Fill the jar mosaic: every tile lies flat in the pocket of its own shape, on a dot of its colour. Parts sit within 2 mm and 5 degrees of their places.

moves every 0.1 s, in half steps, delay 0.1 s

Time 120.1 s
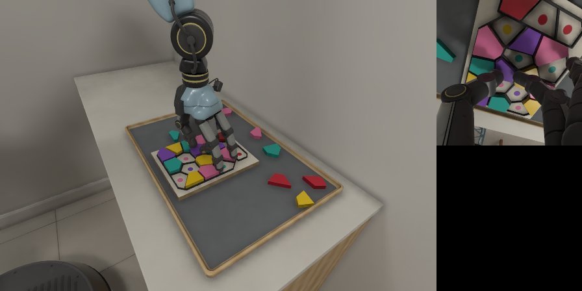C539 R491601375500600500579500439014t500479676i530595676m500516679r470594676e426436370

R500504500
Rt500508497
R500502500502502501500m500487495
hold
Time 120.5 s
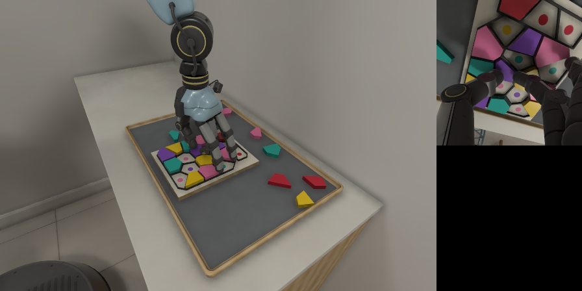C539 R491601375500600500579500439014t500479676i530594676m500516679r470594676e426436370

hold
Ri500501500r500501500
R500498500500498500500t500504498i500508496m500493497r500509496
R500492500t500497499i500517491m500504499r500520489
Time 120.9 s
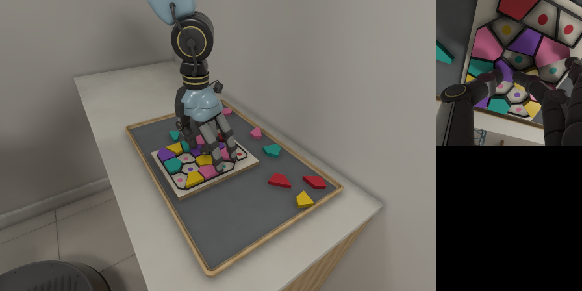C539 R491601375500600500579500438014t500478676i530595676m500516679r470595676e427436369

R507484497500492500500t500492500i500522486m500511500r500523486
R526478491500472500500t500492500i500519486m500513500r500519487
R552476486500450500500i500515489m500509500r500512491
R579484478500428500500i500508494r500507494
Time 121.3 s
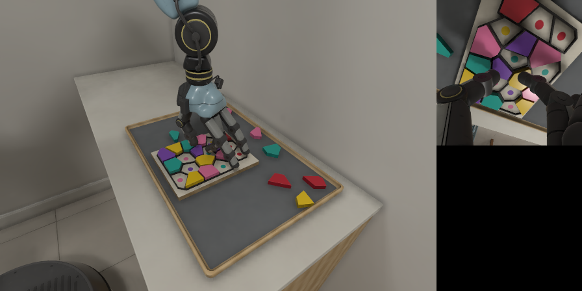C539 R495598374500600500587500450031t500472676i530618662m500526678r470620661e427434367

R600492470500412500500i500504497m500501500
R609496467500404500500
R612498467501404498500e571536435
R611500469501404498500
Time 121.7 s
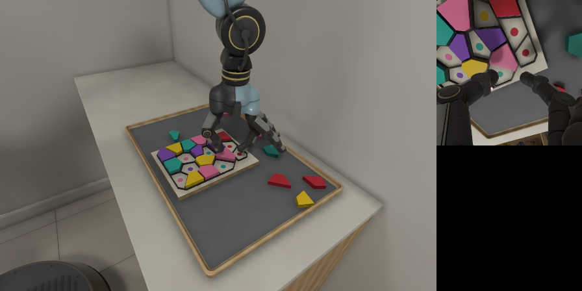C539 R516596368500600500599500513034t500470676i530624657m500528678r470624657e439438355

R608500469501404498500
R606500468501406498500
R602500467501408498500
R599500468501412498500
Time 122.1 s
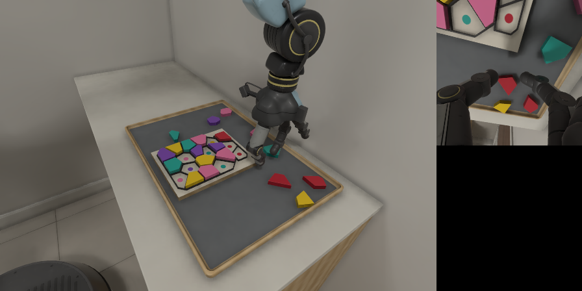C539 R541596360499600500560500580034t500470676i530624657m500528678r470625657e457451337

R596500468501414498500
R587502471501418498500
R575506475501426498500
R558510485501444498500
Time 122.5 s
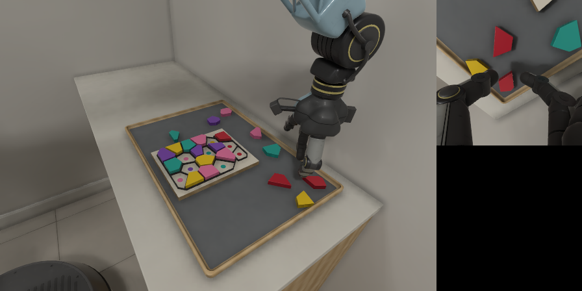C539 R558596354499600500510500599034t500470676i530624657m500528678r470625657e465462328

R540512492500464497500
R523510499500482497500
R512508504
hold
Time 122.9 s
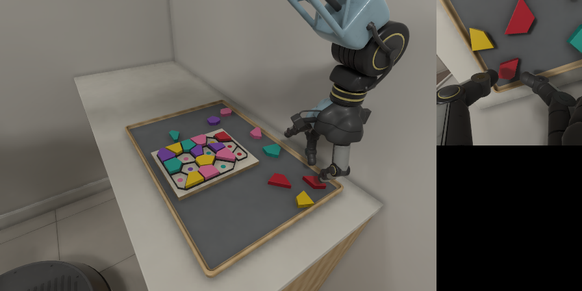C539 R566599353500600500486500599034t500470676i530624657m500528678r470625657e469472324

hold
hold
hold
R500512500t500501500m500499500
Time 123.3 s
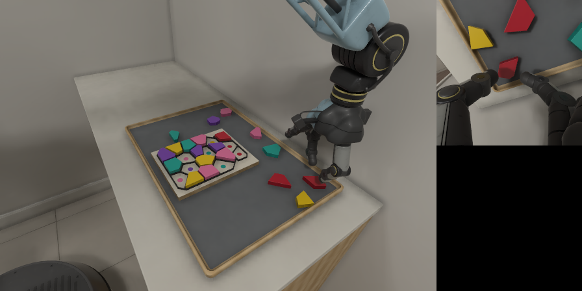C539 R566599353500600500487500599034t500470676i530624657m500528678r470625657e470472324

R502524501t500504500m500496500
R502530501t500505500m500495500
R502526501t500505500m500495500
R500518500t500505500m500495500
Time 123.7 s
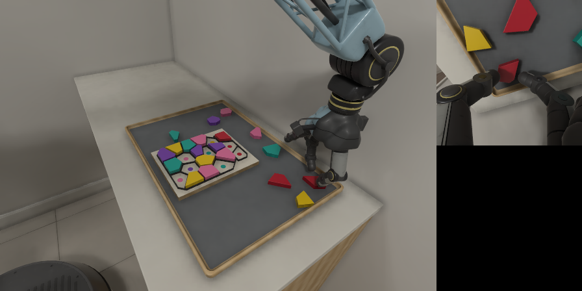C539 R566604353500600500487500599027t500474676i530624657m500524678r470625657e470475324

R500510500t500505500m500495500
Rt500505500m500495500
Rt500505500m500495500
Rt500505500m500495500
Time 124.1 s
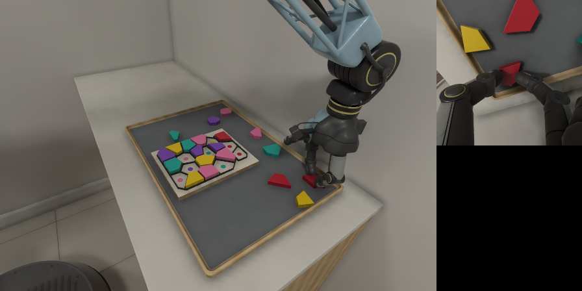C539 R566605353500600500487500599017t500479676i530624657m500519678r470625657e471477325

Rt500505500m500495500
R498504499t500505500m500498500
Rt500502499m500495498r500500501
Rt500507497i500495504m500487495r500495504
Rt500512495i500493506m500480491r500493506
